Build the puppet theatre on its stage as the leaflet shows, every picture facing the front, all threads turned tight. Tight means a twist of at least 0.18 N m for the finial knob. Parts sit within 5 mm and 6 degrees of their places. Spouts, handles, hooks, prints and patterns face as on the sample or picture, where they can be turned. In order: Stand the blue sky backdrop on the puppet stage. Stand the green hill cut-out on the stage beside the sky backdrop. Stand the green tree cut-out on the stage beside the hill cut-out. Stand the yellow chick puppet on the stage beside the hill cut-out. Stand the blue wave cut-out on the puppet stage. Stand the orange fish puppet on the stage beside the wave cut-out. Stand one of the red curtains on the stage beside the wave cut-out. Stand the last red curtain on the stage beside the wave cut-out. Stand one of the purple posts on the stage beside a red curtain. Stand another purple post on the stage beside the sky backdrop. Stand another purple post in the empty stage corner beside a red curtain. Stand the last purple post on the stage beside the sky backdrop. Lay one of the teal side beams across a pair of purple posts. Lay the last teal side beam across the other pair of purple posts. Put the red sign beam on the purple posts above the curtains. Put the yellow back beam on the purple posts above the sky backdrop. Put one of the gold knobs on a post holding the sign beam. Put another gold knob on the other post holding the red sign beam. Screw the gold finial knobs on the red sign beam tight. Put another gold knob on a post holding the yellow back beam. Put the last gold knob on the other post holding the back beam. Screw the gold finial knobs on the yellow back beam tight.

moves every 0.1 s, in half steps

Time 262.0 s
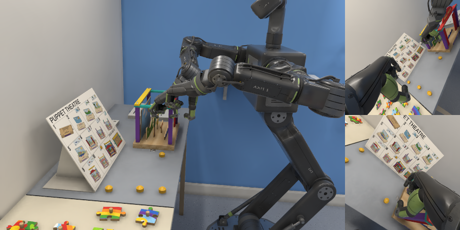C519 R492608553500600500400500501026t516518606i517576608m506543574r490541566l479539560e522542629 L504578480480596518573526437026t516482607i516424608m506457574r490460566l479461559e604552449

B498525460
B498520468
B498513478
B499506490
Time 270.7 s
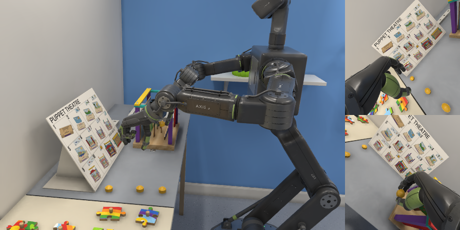C519 R491610556499600500401499488020t515530624i524566625m506565625r490543557l478542551e529571636 L469608484490599508591512460046t515484625i524423626m506423625r490460566l479461559e567562447

R503380503500478500500e490438505 L428578509494470489500t500495499i500504499m500504499
R503382505500476500500t500507498i499496499e493438507 L430576507492470491500t500499500i500500499m500501500
R507390525500466500500t500509498i499495499m500496499e499448528 L430576507494470492500i500499500m500499500
R512404550500454500500e506462556 L438574507495474493500
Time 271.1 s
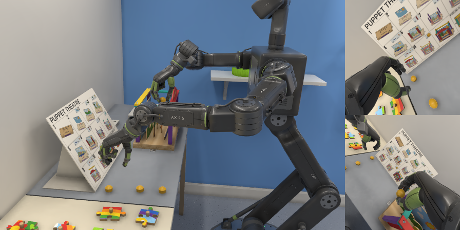C519 R491584558499600500405499468020t515531624i523566625m506565625r490543556l478542551e528558640 L453626485498600503598503480042t515482624i524425625m506425625r490460566l479461559e550570457

R515440580500442500500t501510498i500494499e518494588 L459570507496482496500m500499500
R519474599500436500500t501510497m500495498e529516603 L480562504497490497500
R521498609500434500500t501509498m500496499e541532608 L494550500
R522508611501432499500t501507498i499495499 L501534499
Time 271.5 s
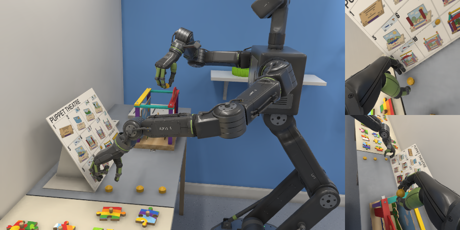C519 R494577578499600500430499429019t515531624i524565626m506565625r490543556l478542551e534560662 L447640486501600501599499489044t515482625i524424625m506424625r490460566l479461559e543575464

R522508611501432499500t501505499i499496499m500497500 L503512500
R521508609500434497500t501504499i499497499m500498500
R520510611500434497500t500503499r500499502l500499502
R518510612501432499500t500503499i499498499m500499499r500499503
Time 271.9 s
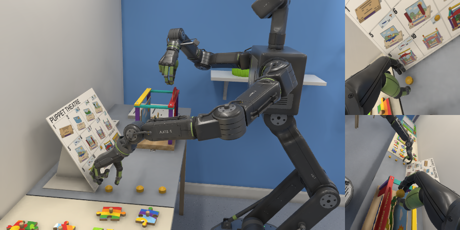C519 R499578602499600500474499403021t515530624i524565626m506565626r490542557l478541552e544566678 L447642486500600501599500489044t515482625i524424625m506424625r490460566l479461559e543576465

R518510612500432500500t500502499r500499503l501499503
R520510611501434499500t501504499r500499502
R520510611503434500500t501508498i500497499m500497499r500500501e514494518
R521510609503434500500t501512497i500495499m500495499r500501499l500500499e513476519
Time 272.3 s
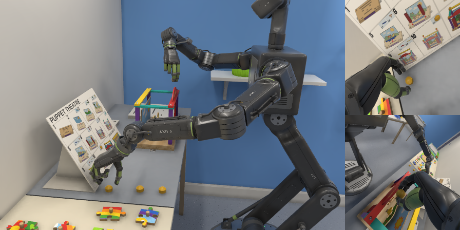C519 R503580626498600499524499403021t515530624i523565625m506565625r490541560l479540554e550567684 L447642486500600501599500489044t515482625i524424625m506424625r490460566l479461559e543576465

R519510599503440497500t501514496i499493498m500494498r500501498l500501498e511464518
R515508585503448497500r500501497e508464512
R511506563503462497500t501511497l500501498e505470507
R508504542501476499500t501510497m500495498r500501498e505470507
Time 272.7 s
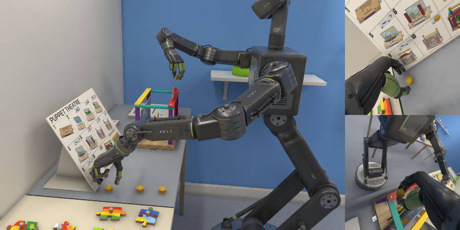C519 R506582645500600499559499419019t515531624i523565625m506565625r490542558l478541552e553560688 L447642486500600500599500489044t515482625i524424625m506424625r490460566l479461559e543576465

R506502521503488500500t501508498i500495499m500497499e504482504
Rt500506498i500496499e497496497
Rm500498499
R503498500500500500500
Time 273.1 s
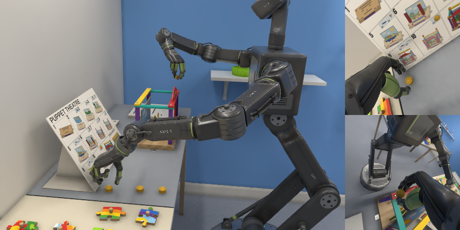C519 R506582648500600500563500423020t515530624i524565625m506565625r490543557l478542551e553557688 L447642486500600500599500489044t515482625i524424625m506424625r490460566l479461559e543576465

Rt501508498m500497499
Rt501509498i499495499m500496499
Rt501510498 L501502501
L501512501
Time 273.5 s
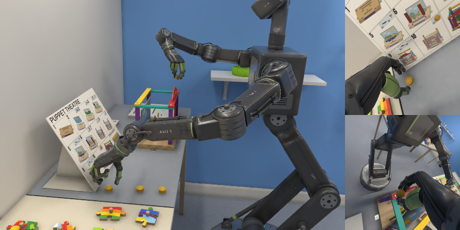C519 R506582648500600500564500423020t515531624i524565625m506565625r490543557l478542551e553558688 L447642486500600500599500489044t515482625i524424625m506424625r490460566l479461559e543576465

Rt501509498 L503520503
Rt501507498 L502522504499498501500
Rt501506498i499495499m500497499 L502522504
Ri499496499 L502518504500500500500
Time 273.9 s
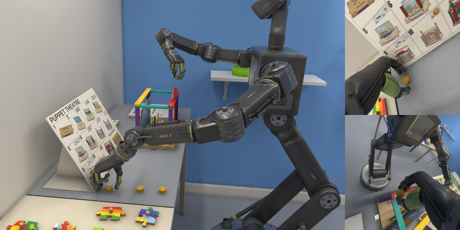C519 R506582648500600500563500423020t515530624i524565625m506565625r490543557l478542551e553558688 L447647486500600500599500490044t515482625i524424625m506424625r490460566l479461559e543579466

Rt501506499m500498499r500499501l501500501 L501512501
hold
Rm500497499
hold
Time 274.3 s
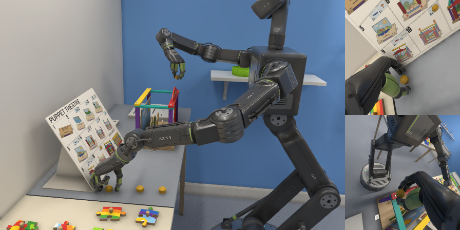C519 R506582648500600500563500423020t515530624i523565625m506565625r490542558l479542552e553558688 L447649486500600500599500489044t515482625i524424625m506424625r490460566l479461559e542580467

Rm500498499l500499500
Rt500505499i500497500l500499501 Lt500488500i500512500m500512500
Rm500499500r500500501 Lt500490498i500505499m500504499r500500499l500500499
Lt502476494i499511498m500510497r500500497l501499498
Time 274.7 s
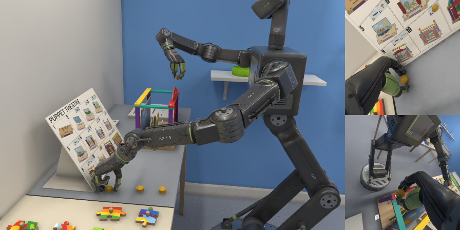C519 R506582648500600500563500423020t515530624i524566626m506565625r490542558l478541553e553558688 L447649486500600500599500489029t515475624i524431625m506431625r490460566l478461559e542580467

Rt500504499r500500502l500500501 Lt504465487i498517495m499516494l501500497
Ri499497499 Lt504468486i498518495m499517494r500500497l501499497
Rt500503499r500499501l501500501 Lt503472487i498518494m499517493r500500497
Rt500502499i500498499r500499501l501499502 Lt503471487i497518494m500517493r500500497l500500498
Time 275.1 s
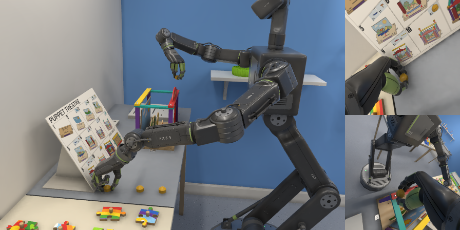C519 R506582647500600500563500423021t515530624i523565626m506565625r490542560l478541554e553558688 L447649486500600500599500489017t516465622i524434625m505434624r490460562l479460556e542580467

R501498501r500499502 Lt502474489i497517495m500515494r500500497l500500498
Rt501504499 Lt501477490i498515495m501513495r500500497l500500498
Rt501506499i499497499m500498499 Lt501480492i499512496m501511496l500499498
Rt501508498m500497499r500501498l500501499 Lt500484494i499510497m501509497r500499497l500499498
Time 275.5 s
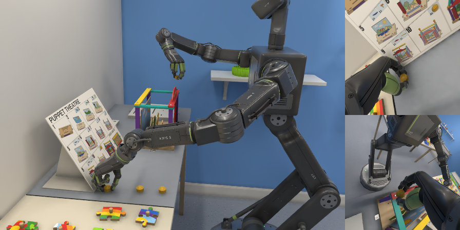C519 R506582648500600500563500423021t515530624i524565625m506565625r490541562l479540556e553558688 L447649486500600500599500489017t516467623i524435625m506435624r490460559l479460553e542580467

Rt501508498i499496499l500501498 L503492500t500488496i498507498m500507498l500499498
Rr500500497 L504482501t500489497i498506498m500506498
Rr499501497l500501498 L508470509500496500500t500490497i498506499r499499499l500499499
L516464525500488500500m500505498
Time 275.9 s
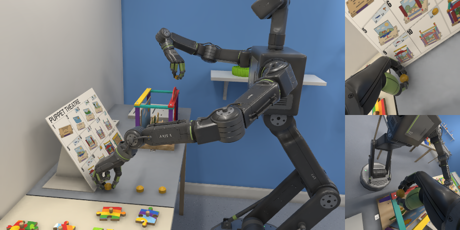C519 R506582648500600500563500423020t515530624i524566625m506565625r490542558l479541553e553558688 L448646487500600500600500491019t515468623i524435625m506434624r490459556l478459551e543578466

L525458544500480500500t501488496r499498499
L535454560500472500500
L540452570500464500500e494486500
L541450574500462500500
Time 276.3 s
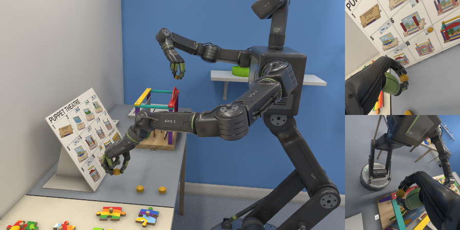C519 R506582648500600500563500423020t515530624i524566625m506565625r490542557l478541552e553557688 L454637499500600500599500511019t515468623i523434625m506434624r490457556l478458551e544575463

L541448574500464500500t501487496i499507498m500507498
L541450574501464499500
L541450574501462499500
L543450575500464497500
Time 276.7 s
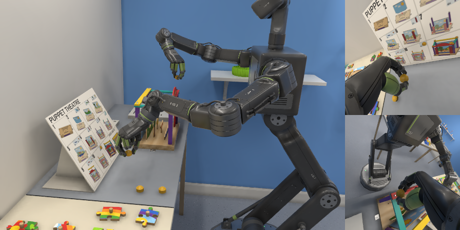C519 R506582648500600500563500423020t515530624i524566625m506565625r490542557l478541552e553557688 L463626515499600500592501539019t515468623i524435625m506434625r490457556l478458551e539575468

L544450577500464497500e455492551
L543450575500464497500
L543450575500464497500
L543452575500464497500e452486575
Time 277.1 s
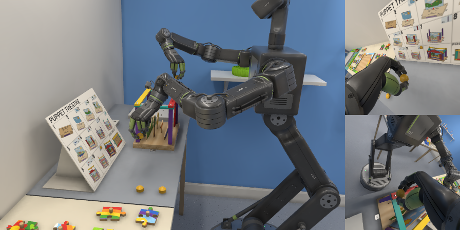C519 R506582648500600500563500423020t515530624i524566625m506565625r490542557l478541552e553557688 L472615532499600500578501562019t515468623i524435625m506434625r490457556l478458551e530574480

L544452577500464497500e452460575
L544450577500464497500t501488497m500506498e454420574
L543450575501464496500e459386576
Re496500499 L544450574500464497500e471380584
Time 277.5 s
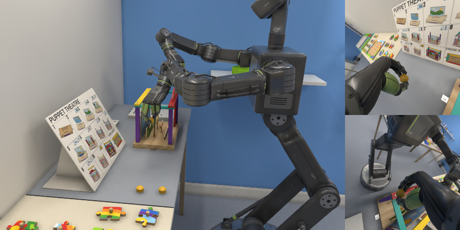C519 R506583648500600500563500423020t515530624i524566625m506565625r490542557l478541552e553557688 L481605548499600500558500581019t515468623i524435625m506434625r490457556l478458551e520558497

L546450572500462497500e484394590
L546448572501462499500t501490497i499506498m500505498e496406592
L543448572501464499500t501491497i499505498e504418595
Rt500506499 L541450571501464499500e513430594
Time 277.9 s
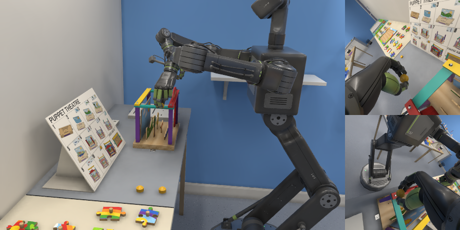C519 R506583648500600500563500423020t515530624i524566625m506565625r490542557l478541552e553557688 L490594564499600500533501594019t515468624i524435625m506434625r490457556l478458551e519536516

L541452568501464499500e520440589
L539456561501468499500t501488496i499506498m501505498e524450585
L531464549501474499500t501485495i499507498m500507497e524460567
Ri500497499 L523474534501482499500i499508498e519474548
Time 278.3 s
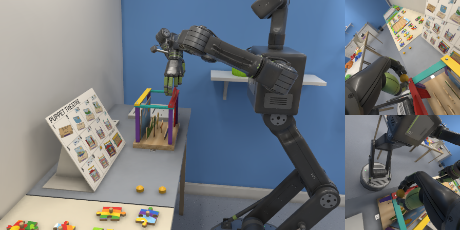C519 R506583648500600500563500423020t515530624i524565625m506565625r490542557l478541552e553557688 L497584579500600500509500600019t516468623i524435625m506434624r490457556l478458551e524524534

Rt500505498m500498499r500500501 L514484518500490500500t501483494i498509498m500509497e512488529
Rt500504499l501499501 L506494505e505498515
Rt500505499r500499502
Rt500507498m500497499 L503498497
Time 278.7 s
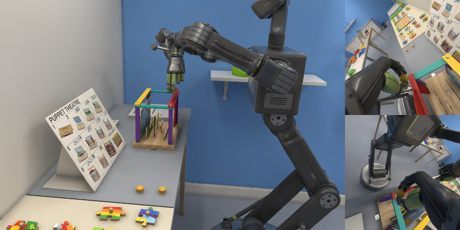C519 R506583648500600500563500423020t515530624i524565625m506565625r490542559l479541553e553557688 L499583581500600499504501600018t515468623i523435625m506435625r490457556l478458551e525523537

Rt501509498i499496500r500500499 Lt501485495m500508497
Rt501508498r500501498l500501499 Lt501486496i499508498 B501503499
Ri499496499 Lt501487496m500507498 B502512498
Rt500506499 B502520497
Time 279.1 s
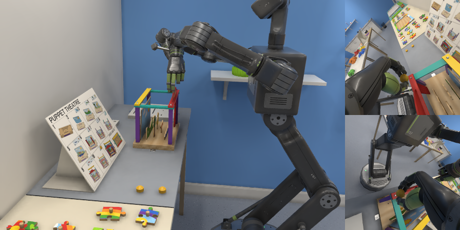C519 R506583647500600499563500422020t515530624i524565626m506565625r490542558l478541553e553557686 L499583581499600499505501600018t515468623i524435625m506435625r490457556l478458551e524522535

Rt500505499i499497499m500498499 Lt500488496i499507498m500506498 B502518497
Rr500500501 Lt500489497i499506498
Rl501499501 Lt500490497
Rt501505499r500499501 Lm500505498
